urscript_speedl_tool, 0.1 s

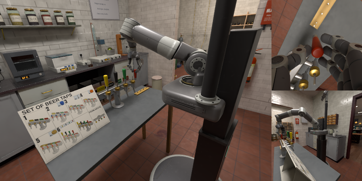R -26 327 1178, 3 100 0, 98 -3 -18, 23, tips 0 -23 176, 30 17 177, 0 23 179, -30 15 177. Base. Camera 1392, -3 42 91, 100 6 0

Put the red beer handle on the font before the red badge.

speedl(in_tool([-0.151, -0.042, -0.182, -0.05, 0.02, -0.15]), a=5)
rq_move(241)
set_thumb([0.000, 0.014, -0.003])
set_index([0.000, -0.015, -0.001])
set_middle([0.000, 0.000, 0.000])
set_ring([0.000, -0.016, -0.001])
set_base([0.000, 0.000, 0.00])
